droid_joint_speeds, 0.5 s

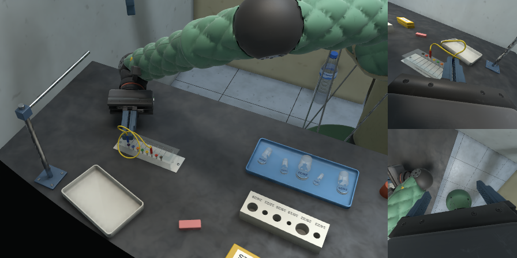R joints 98 30 -85 92 -83 98 -117, 820 -55 233, 0 0 -100, 0 -100 0, 110. L joints 106 18 -136 90 62 -116 -35, 865 272 57, 18 97 -18, 98 -18 0, 4. Torso joints 549. Camera 826 967 802, -12 -67 -73, -99 17 0

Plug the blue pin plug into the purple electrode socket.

[0.00, 0.00, 0.00, 0.00, 0.00, 0.00, 0.00, 0.00, -0.02, -0.01, -0.02, -0.02, 0.01, 0.02, 0.01, 0.99, 0.000]
